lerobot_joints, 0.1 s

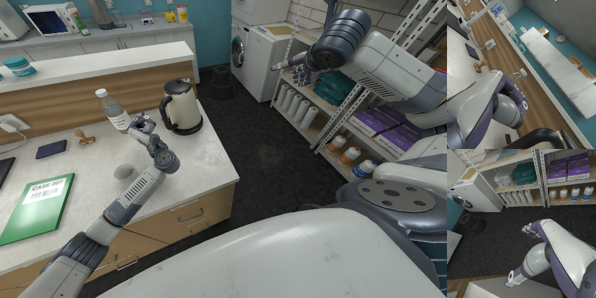R joints 52 83 -29 128 55 -93 148, 509 -421 324, 78 24 -58, 4 -94 -33, 96, tips 15 -12 123, 21 106 124, 4 106 125, -13 107 122, -28 104 102. L joints 35 17 -59 96 121 77 -8, 653 80 186, 94 -30 14, -29 -95 -10, 0, tips 25 -47 83, 17 -51 126, 7 -44 75, -10 -40 71, -23 -39 64. Torso joints 741. Base. Head -23 53. Camera 118 -29 564, 56 -23 -80, -39 -92 0
{"right_j1.pos": 52.2, "right_j2.pos": 83.4, "right_j3.pos": -29.2, "right_j4.pos": 128.4, "right_j5.pos": 55.2, "right_j6.pos": -93.3, "right_j7.pos": 148.3, "right_grip.pos": 100, "right_thumb_x.pos": 14.9, "right_thumb_y.pos": -12.0, "right_thumb_z.pos": 123.1, "right_index_x.pos": 21.1, "right_index_y.pos": 105.7, "right_index_z.pos": 124.2, "right_middle_x.pos": 3.9, "right_middle_y.pos": 106.3, "right_middle_z.pos": 125.3, "right_ring_x.pos": -12.5, "right_ring_y.pos": 106.7, "right_ring_z.pos": 121.6, "right_little_x.pos": -28.1, "right_little_y.pos": 104.4, "right_little_z.pos": 102.2, "left_j1.pos": 34.9, "left_j2.pos": 16.8, "left_j3.pos": -59.0, "left_j4.pos": 95.9, "left_j5.pos": 120.7, "left_j6.pos": 77.4, "left_j7.pos": -7.8, "left_grip.pos": 0, "left_thumb_x.pos": 24.7, "left_thumb_y.pos": -46.9, "left_thumb_z.pos": 83.0, "left_index_x.pos": 17.0, "left_index_y.pos": -51.1, "left_index_z.pos": 125.5, "left_middle_x.pos": 6.5, "left_middle_y.pos": -43.8, "left_middle_z.pos": 75.5, "left_ring_x.pos": -9.8, "left_ring_y.pos": -40.3, "left_ring_z.pos": 71.3, "left_little_x.pos": -23.1, "left_little_y.pos": -38.7, "left_little_z.pos": 63.6, "t1.pos": 740.5, "forward.pos": 0.0, "left.pos": 0.0, "turn_left.pos": 0.0, "pan.pos": -22.9, "tilt.pos": 52.8}

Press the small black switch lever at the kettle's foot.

{"right_j1.pos": 52.1, "right_j2.pos": 83.4, "right_j3.pos": -29.2, "right_j4.pos": 128.4, "right_j5.pos": 55.1, "right_j6.pos": -93.2, "right_j7.pos": 148.3, "right_grip.pos": 100, "right_thumb_x.pos": 14.9, "right_thumb_y.pos": -12.0, "right_thumb_z.pos": 123.1, "right_index_x.pos": 21.1, "right_index_y.pos": 105.6, "right_index_z.pos": 124.2, "right_middle_x.pos": 3.9, "right_middle_y.pos": 106.3, "right_middle_z.pos": 125.3, "right_ring_x.pos": -12.6, "right_ring_y.pos": 106.7, "right_ring_z.pos": 121.6, "right_little_x.pos": -28.2, "right_little_y.pos": 104.3, "right_little_z.pos": 102.2, "left_j1.pos": 35.4, "left_j2.pos": 17.3, "left_j3.pos": -59.3, "left_j4.pos": 96.0, "left_j5.pos": 121.4, "left_j6.pos": 76.9, "left_j7.pos": -8.3, "left_grip.pos": 0, "left_thumb_x.pos": 21.6, "left_thumb_y.pos": -44.8, "left_thumb_z.pos": 81.4, "left_index_x.pos": 17.0, "left_index_y.pos": -48.8, "left_index_z.pos": 125.1, "left_middle_x.pos": 6.6, "left_middle_y.pos": -43.5, "left_middle_z.pos": 74.5, "left_ring_x.pos": -9.9, "left_ring_y.pos": -40.5, "left_ring_z.pos": 66.2, "left_little_x.pos": -22.3, "left_little_y.pos": -38.9, "left_little_z.pos": 60.5, "t1.pos": 741.0, "forward.pos": 0.0, "left.pos": 0.2, "turn_left.pos": 0.0, "pan.pos": -22.9, "tilt.pos": 52.8}
